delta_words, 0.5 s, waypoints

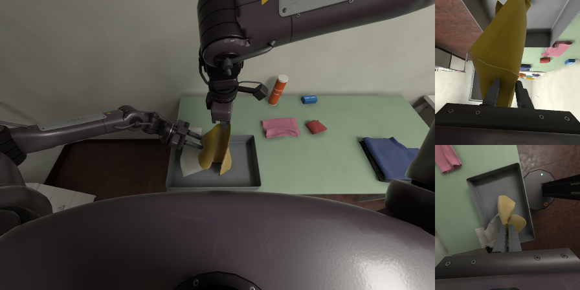R 23 379 275, 6 100 -1, -17 0 -98, 4. L -70 546 297, 87 47 -15, 17 0 99, 30. Base. Head 0 62. Camera 852, 0 88 47, 100 0 0

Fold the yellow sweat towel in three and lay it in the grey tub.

R right 0 open 2 L right 0 B500500500
